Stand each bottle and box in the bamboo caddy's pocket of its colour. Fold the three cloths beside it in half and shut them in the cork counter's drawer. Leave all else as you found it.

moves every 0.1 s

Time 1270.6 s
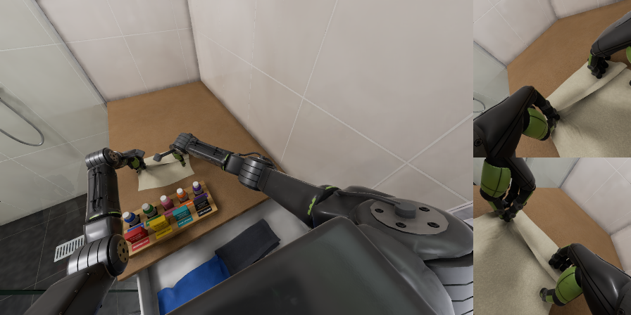C550 R430649377495600502439495579047t514513625i521575625m504576625r488575621l473577609e513595317 L392645363506600504524503403000t513459621i521455624m504446624r488453621l473451610e420606267 E475550

R502504499t501500500i500495500m500495500r500495500l500496500
Rt501501500i500499500m500498500r500496500l500496500
Rt501506499i500496499r500494500l500495500
Rt502512499i500495499m500499499l500496500
Rt502514498
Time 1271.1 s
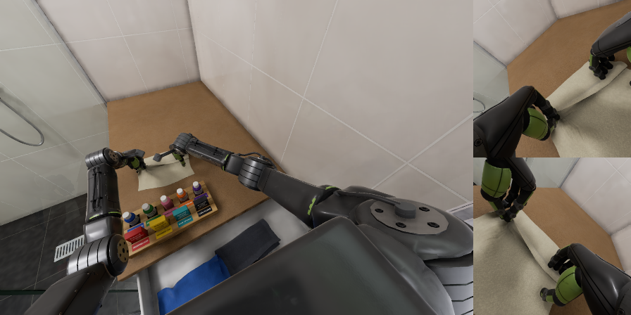C550 R430649376495600502439496579042t514514624i521569625m504573625r488568621l473570609e513595317 L392645363506600504524503403000t513459621i521455624m504446624r488453621l473451610e420606267 E475550

Ri500497500m500498500
Rt502513499i500497500m500498500r500499500l500499500
Rm500498500r500498500l500498500
Rt501512499i500497500m500498500r500497500l500497500
Rm500497500
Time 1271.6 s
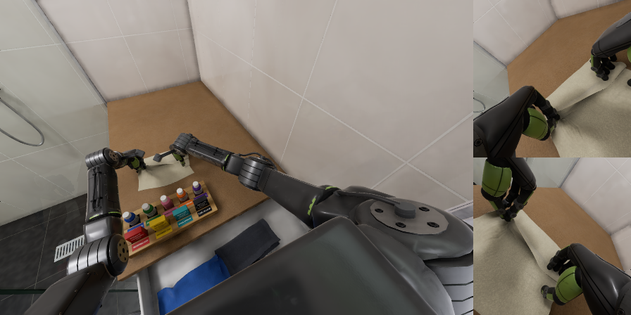C550 R430649376496600502439496579033t514518624i521564625m504569625r488565621l473567609e513595317 L392645363506600504524503403000t513459621i521455624m504446624r488453621l473451610e420606267 E475550

Rt502513499i500497500r500498500l500498500
Rm500498500r500498500l500498500
Rt501511499r500498500l500497500
Rt501508499m500498500r500497500l500497500
Rt501507499
R501504502t501506499i500501500m500499500r500498500l500498500
R500503504
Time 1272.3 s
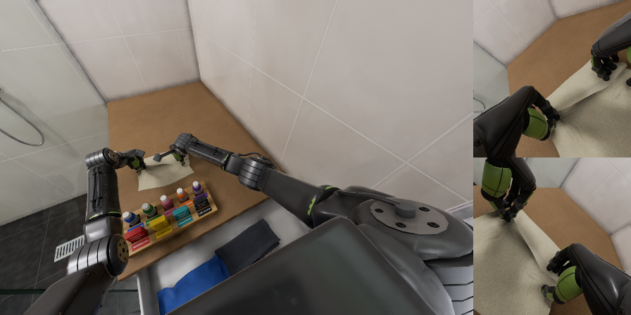C550 R430649377495600502439496579030t514519625i521562625m504566625r488561621l473563609e512595317 L392645363506600504524503403000t513459621i521455624m504446624r488453621l473451610e420606267 E475550

R499502504t501506499
R499502504m500501500
R499502504t500506500
R499501505
R500501505i500501501
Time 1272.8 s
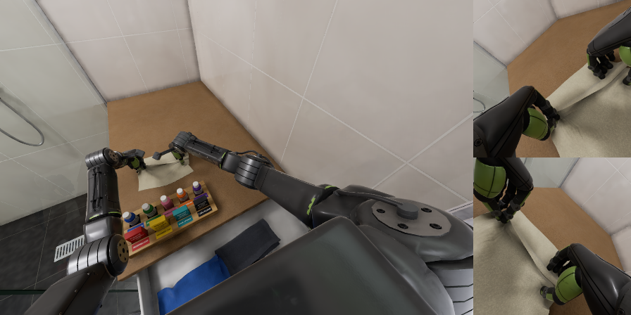C550 R428649379496600502439496579033t515517625i521563625m504566625r488560621l473562609e510592317 L392645363506600504524503403000t513459621i521455624m504446624r488453621l473451610e420606267 E475550

R499502504i500507501m500504501r500508500l499509500
R499502504t500508499r500510500l500511500
R502499499500500500500t500510499
Rt500511499r500504500
Rt500504500
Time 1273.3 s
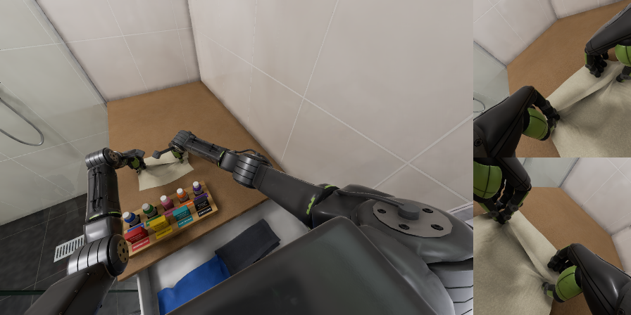C550 R428649379496600502439496579031t515524624i521569626m504570626r488570621l473572609e509591317 L392645362506600504524502403000t513459621i521455624m504446624r488453621l473451610e420606266 E475550

Rt500501500
hold
hold
R501500499499500500500t500499500
R501502499498500499500
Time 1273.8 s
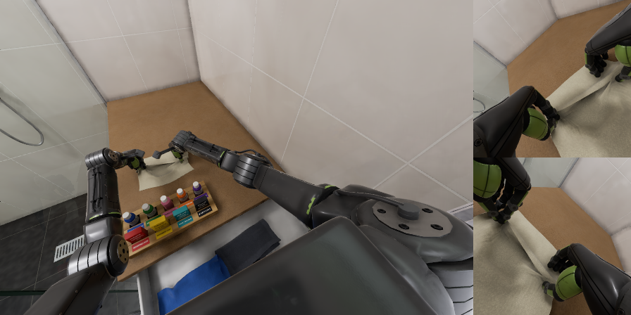C550 R428649379496600501439496579030t515526624i521570626m504570626r488570621l473572609e509591317 L392645362506600504524503403000t513459621i521455624m504446624r488453621l473451610e420606266 E475550

R501503499t500498500
R501503499499500499500
R502503499499500499500t500498500
R502503498
hold
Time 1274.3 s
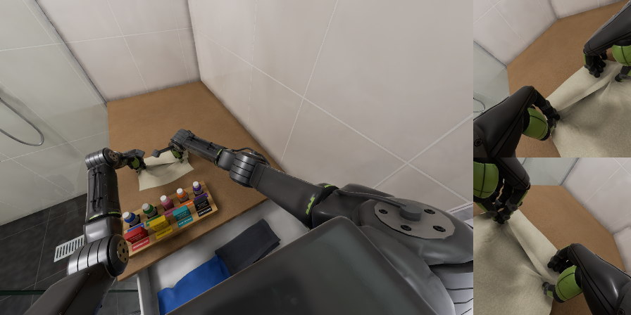C550 R428649380497600500439499579030t515524624i521569626m504570625r488570621l473572609e506589317 L392645362506600504524503403000t513459621i521455624m504446624r488453621l473451610e420606266 E475550

Rm501500500
Rt500498500
hold
Ri499501500m500501500
hold
Rt500498501
hold
Rt501503501i500495500m500496500r500495500l500495500
hold
Rt501504500i501494500m500495500r500495500l500495500
Rt501505500i501495500m500495500r500495500l500495500
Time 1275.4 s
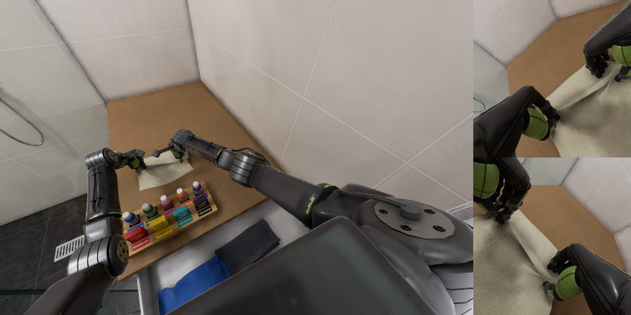C550 R428649380497600499439499579024t515526625i521565626m504566625r488566621l473568609e506589317 L392645362506600504524503403000t513459621i521455624m504446624r488453621l473451610e420606266 E475550

Rt500506500
Rt500503500i500498500m500497500
Rt501514496i499493498m500497499r500494500l500494500
Rt503526492i499487496m500494498r500493500l500493500
Rt501504499i500499500m500501500r500499500l500499500
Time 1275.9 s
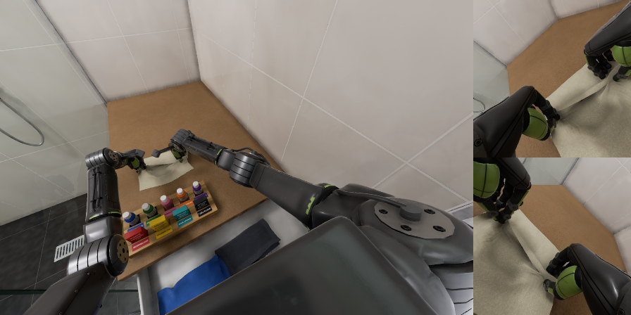C550 R428650379497600499439499579007t515535623i521555624m504560624r488558622l473560609e506589317 L392645363506600504524503403000t513459621i521455624m504446624r488453621l473451610e420606267 E475550

R501501500t501505499i500499500m500499500r500498500l500498500
Rt501509497i500496499m500498500r500498500l500498500
R502501498t500507498i500498499m500499500
R503502498t500503499r500498500l500498500
Rt500501500i500499500r500498500l500498500
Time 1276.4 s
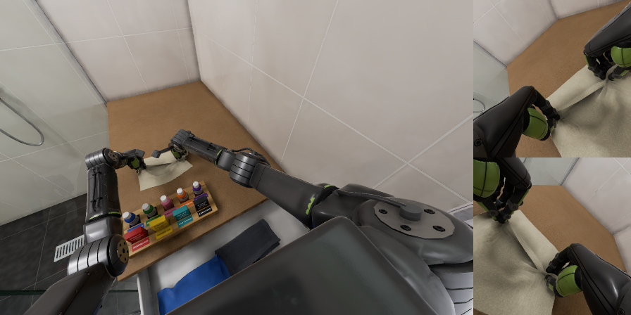C550 R428650379497600500439498579003t516539622i521555624m504559624r488555622l473557609e507590317 L392645362506600504524503403000t513459621i521455624m504446624r488453621l473451610e420606266 E475550

Rt499499501i500500501m500500501
Rt499498501i500501501
Rt499497501r500499500
Rr500499500l500499500
Rt500502499i500499499m500499500
Rt500507498i500496499m500497500
Rt501510497i500495498m500497499
hold
R503502498i499495498m500497499r500499500
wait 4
R502498499
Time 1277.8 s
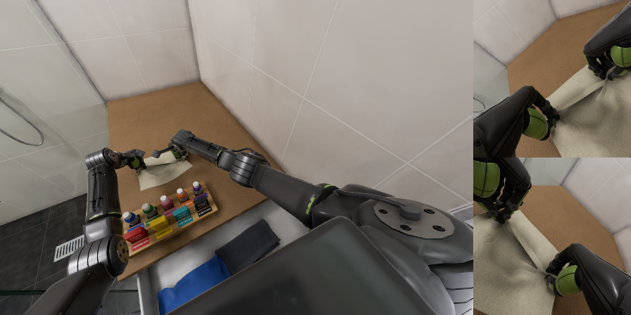C550 R428650379497600500439498579002t516539623i520555624m504558624r487552622l473554609e507590317 L392645362506600504524503403000t513459621i521455624m504446624r488453621l473451610e420606266 E475550

R503497498
R503495498i500494498e503497504
R503492498l499499500e504495506
R503489498t500509497e504495506
R503490498m500498500e504497504
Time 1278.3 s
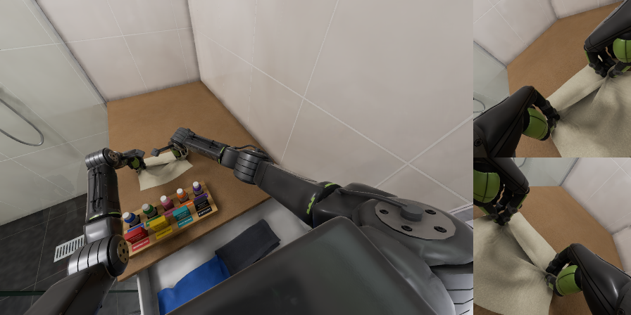C550 R429647379497600500439499579001t516540623i521555625m504556624r487552622l472554609e510589319 L392645362506600504524503403000t513459621i521455624m504446624r488453621l473451610e420606266 E475550

R502492498i500493498e501495505
R501494499m500497499r500499500
R501496499
Rt500510497r500499500l500499500
hold
hold
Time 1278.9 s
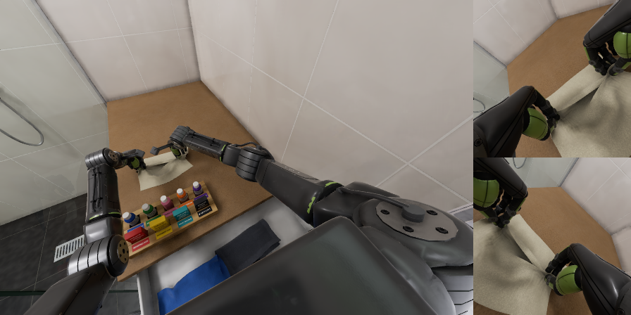C550 R429645379497600499439499579001t516540623i521555625m504556624r487551622l472553609e511588320 L392645362506600504524503403000t513459621i521455624m504446624r488453621l473451610e420606266 E475550

Ri499492497m500497499r500499500 B499501495
B496506482
Rl500499500 B493512464
Rt500510496 B490517449
B489519441
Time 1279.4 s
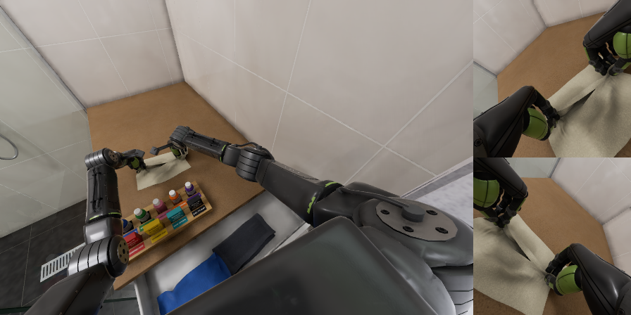C550 R429645378497600499439499579001t516540623i521555625m504556625r487550622l472552609e509588321 L392645362506600504524503403000t513459621i521455624m504446623r488453621l473451610e420606265 E475550

B488519440
B490517447
B492513461
B496507478
hold
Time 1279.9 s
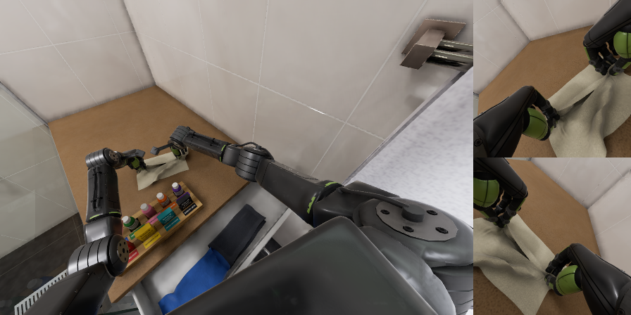C550 R429645379497600499439499579001t516540623i521555625m504555624r487550622l472552609e511588321 L392645363506600504524502403000t513459621i521455624m504446623r488453621l473451610e421606267 E475550

hold
hold
hold
hold
hold
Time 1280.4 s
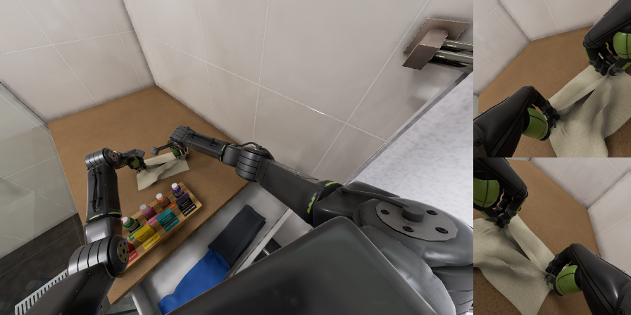C550 R429645379497600499439499579001t516540623i521555625m504555624r487550622l472552609e511588320 L392645362506600504524503403000t513459621i521455624m504446623r488453621l473451610e420606266 E475550

hold
hold
hold
hold
R503492501500501501500 L502492501e495496502
R504486503500502502500 L503485503e490493502
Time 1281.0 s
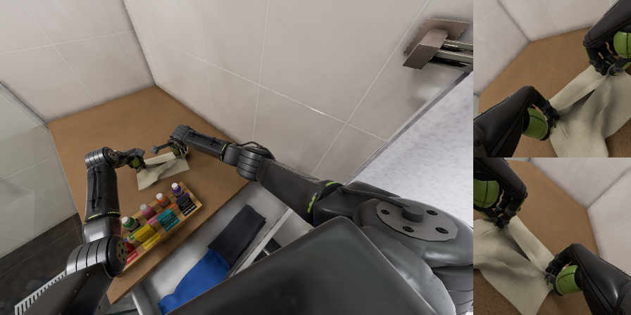C550 R429643379496600499440498580001t516540623i521555625m504555624r487550622l472552609e511588320 L393643363506600504524503403000t513459621i521455624m504446623r488453621l473451610e420605266 E475550

R505479505499502502500 L504479506501501500500e488489504
R506475507499503503500 L504475507501501499500e488487506
R507473508499503503500 L505473508e488485508
R507474508499503503500 L506473509500501499500e489484509
R506473508499503503500 L505473510e494483511
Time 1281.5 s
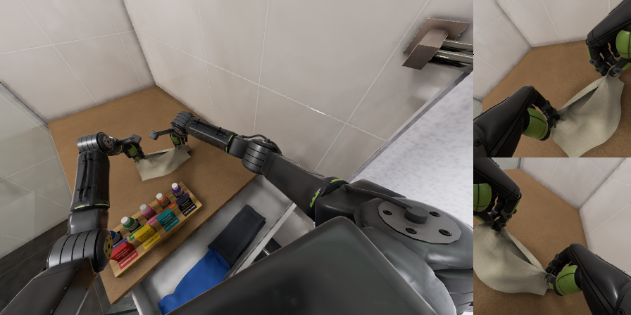C550 R432630383491600498445497583001t516540623i521555625m504555624r487550622l472552609e516585324 L395630367507600505522503403000t513459621i521455624m504446623r488453621l473451610e413599269 E475550

R507474510499503502500 L506474510501501500500e498484513
R507474510 L507474511
R508475510500501501500 L507475511501501499500
R508475511 L507475511
R508475511500501501500 L507475512
